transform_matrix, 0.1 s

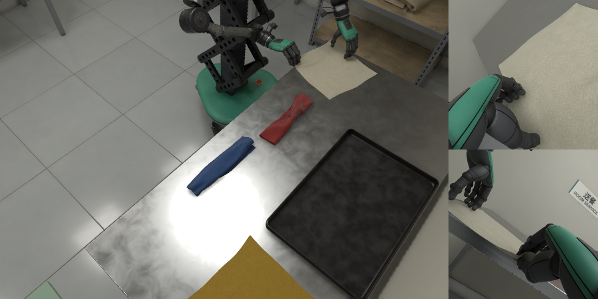R 443 -116 7, 71 6 -70, 69 7 72, 0, tips 15 47 121, 21 57 125, 4 56 124, -13 52 122, -28 53 109. L 552 67 19, -4 -1 -100, -97 23 3, 72, tips 15 -3 124, 21 -91 125, 4 -90 125, -13 -91 122, -28 -93 108. Base. Camera 1024 -1214 1042, -39 42 -82, 73 68 0
right matrix: -0.088 0.695 0.714 0.443 0.996 0.068 0.056 -0.116 -0.010 0.716 -0.698 0.007; gripper: 0.000; thumb: 0.015 0.047 0.121; index: 0.021 0.057 0.125; middle: 0.004 0.056 0.124; ring: -0.013 0.052 0.122; little: -0.028 0.053 0.109
left matrix: -0.226 -0.974 -0.036 0.552 -0.974 0.226 -0.009 0.067 0.017 0.033 -0.999 0.019; gripper: 0.072; thumb: 0.015 -0.003 0.124; index: 0.021 -0.091 0.125; middle: 0.004 -0.090 0.125; ring: -0.013 -0.091 0.122; little: -0.028 -0.093 0.108
base: 0.000 0.000 0.000

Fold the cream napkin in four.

right thumb: 0.018 0.063 0.113; index: 0.020 0.042 0.119; middle: 0.004 0.050 0.122
left matrix: -0.196 -0.980 -0.035 0.546 -0.980 0.197 -0.011 0.071 0.017 0.032 -0.999 0.018; gripper: 0.073; middle: 0.004 -0.091 0.125
